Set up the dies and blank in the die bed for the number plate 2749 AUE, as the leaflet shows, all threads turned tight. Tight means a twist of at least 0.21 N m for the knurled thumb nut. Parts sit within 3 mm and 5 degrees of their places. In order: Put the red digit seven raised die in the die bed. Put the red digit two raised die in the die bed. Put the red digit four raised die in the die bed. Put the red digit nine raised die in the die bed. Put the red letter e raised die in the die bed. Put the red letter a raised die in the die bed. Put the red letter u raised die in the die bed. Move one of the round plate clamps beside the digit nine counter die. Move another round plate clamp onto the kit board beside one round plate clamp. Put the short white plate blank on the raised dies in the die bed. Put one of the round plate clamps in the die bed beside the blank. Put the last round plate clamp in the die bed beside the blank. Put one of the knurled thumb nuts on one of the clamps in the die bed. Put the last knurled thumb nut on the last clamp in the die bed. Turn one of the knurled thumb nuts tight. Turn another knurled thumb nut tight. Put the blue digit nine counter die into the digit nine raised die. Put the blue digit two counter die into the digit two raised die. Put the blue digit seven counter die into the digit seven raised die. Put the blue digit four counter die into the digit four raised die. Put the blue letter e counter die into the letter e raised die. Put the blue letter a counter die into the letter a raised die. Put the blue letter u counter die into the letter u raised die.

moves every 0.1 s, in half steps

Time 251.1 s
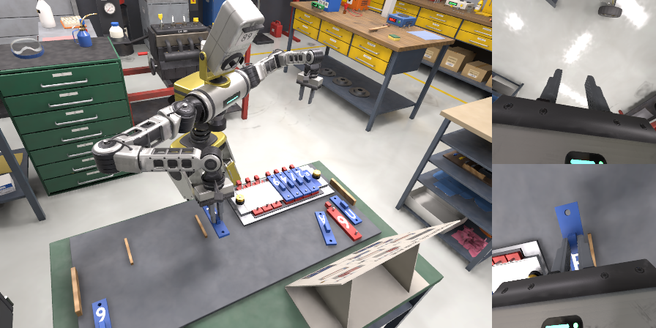C540 R492692404510598481411500454013e415644413 L584674578500600500421500561040e550647635

R582500601
R582500601e623528454
R580500601
R571502592
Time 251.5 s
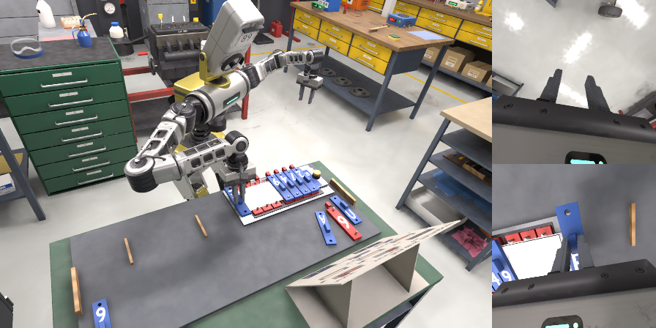C540 R510692426510598481411500454013e441650404 L584674578500600500421500561040e551648635

R562508581
R541518554
R523524527
R509518511
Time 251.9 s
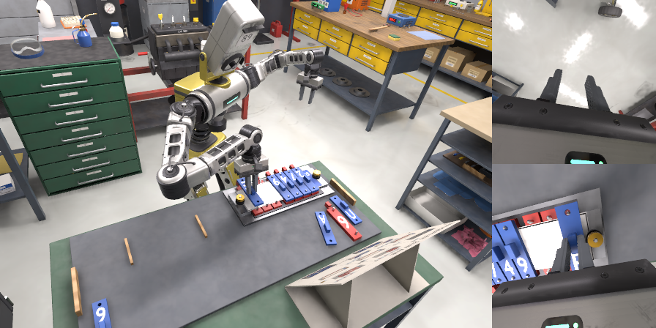C540 R519696439509598481411500454013e459654403 L584674578500600500421500561040e551647635

hold
R500500500
hold
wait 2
R498506498498500500500
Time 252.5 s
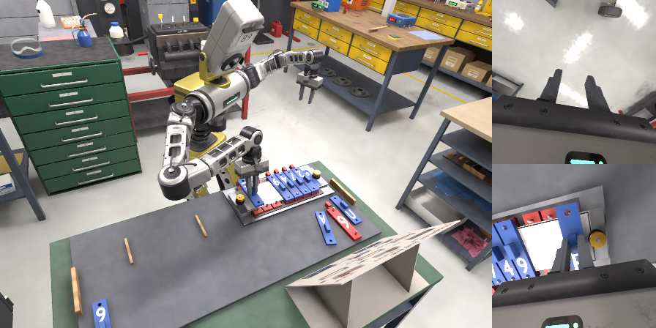C540 R519697439510598482411500454013e460654403 L584674578500600500421500561040e551647635

R497510496
R499512496
R500510498
R500510500
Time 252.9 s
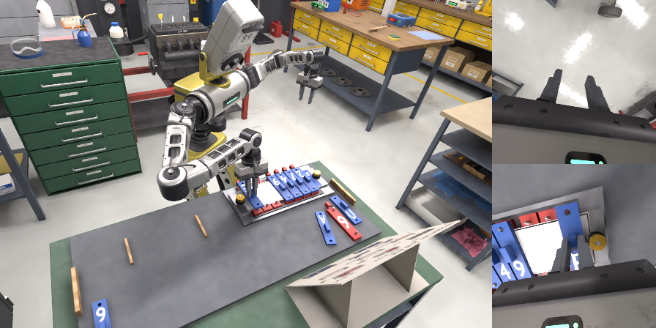C540 R519699438510598481411500454013e459655403 L584674578500600500421500561040e551647635

R500510500
R500512500
R500514500
R500516500
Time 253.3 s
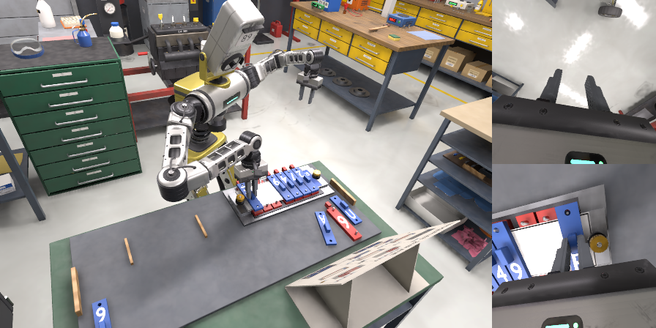C540 R519702439510598481411500454013e458656404 L584674578500600500421500561040e550647635

R500514500
hold
hold
hold
R500502500498500500510
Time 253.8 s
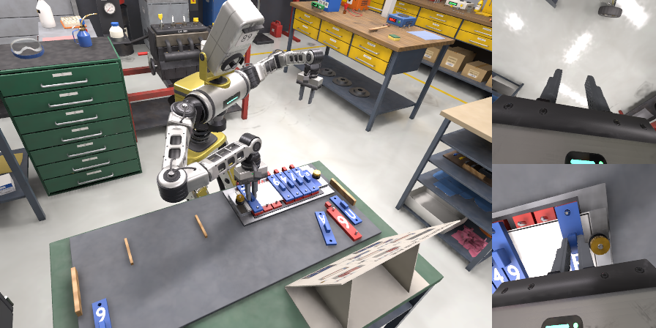C540 R519703439510598481411500454013e458657404 L584674578500600500421500561040e551647635

hold
hold
R500500500500500500500
R500486500
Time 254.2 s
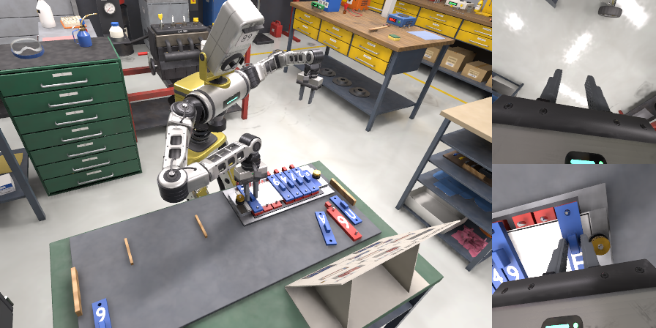C540 R519704439510598480411500454023e458657404 L584674578500600500421500561040e551647635

R500464498
R505452478502504500500
R511452445504514503500
R515464415508526503503
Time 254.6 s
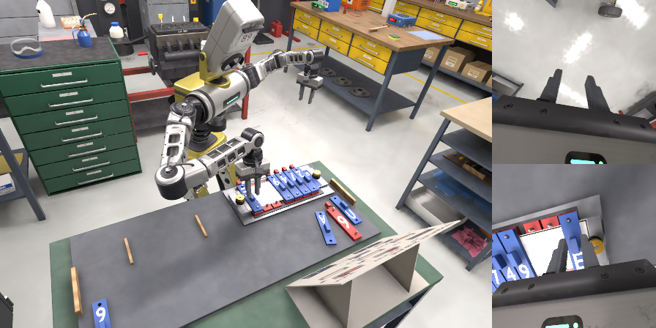C540 R520695433508598481409500458023e457654403 L584674578500600500421500561040e551647635

R521482398510536503500
R523496388512544504500
R523500384512550502500
R525500384512552500500
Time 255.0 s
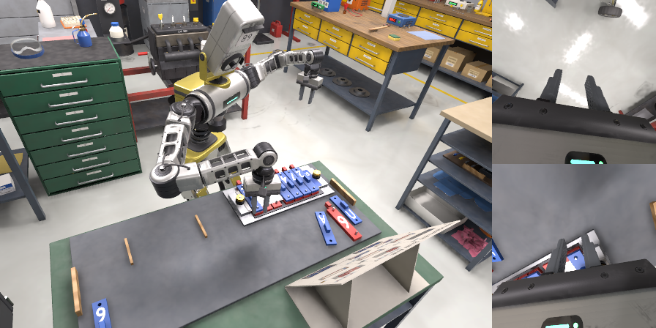C540 R525692410501599489401500488026e455652403 L584674578500600500421500561040e550647635

R527500387512550500500
R526502394512544500500
R523502404508534497500e532490502
R518504422504524497500
